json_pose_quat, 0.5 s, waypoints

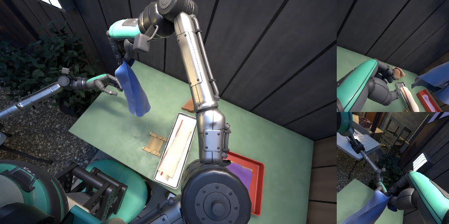R 480 -55 1220, -10 20 -97, -3 98 20, 0, tips 13 41 125, 26 47 125, 5 52 127, -13 47 122, -28 49 109. L 500 52 959, -9 -98 -17, -100 10 1, 23, tips 15 -28 124, 21 -65 125, 4 -66 125, -13 -67 121, -28 -68 109. Base. Camera 238 -305 1560, 41 15 -90, 45 -89 5
{"right": {"position": [0.480, -0.055, 1.220], "rotation": [0.049, 0.021, -0.993, -0.102], "gripper": 0.000, "thumb": [0.013, 0.041, 0.125], "index": [0.026, 0.047, 0.125], "middle": [0.005, 0.052, 0.127], "ring": [-0.013, 0.047, 0.122], "little": [-0.028, 0.049, 0.109]}, "left": {"position": [0.500, 0.052, 0.959], "rotation": [0.478, 0.516, -0.565, 0.431], "gripper": 0.023, "thumb": [0.015, -0.028, 0.124], "index": [0.021, -0.065, 0.125], "middle": [0.004, -0.066, 0.125], "ring": [-0.013, -0.067, 0.121], "little": [-0.028, -0.068, 0.109]}, "base": [0.000, 0.000, 0.000]}

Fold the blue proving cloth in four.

{"right": {"rotation": [0.048, 0.023, -0.993, -0.101], "thumb": [0.018, 0.064, 0.115], "index": [0.019, 0.036, 0.120], "middle": [0.004, 0.043, 0.123], "ring": [-0.013, 0.048, 0.122]}, "left": {"position": [0.500, 0.053, 0.959], "rotation": [0.477, 0.517, -0.565, 0.431], "index": [0.021, -0.066, 0.125], "little": [-0.028, -0.069, 0.109]}}
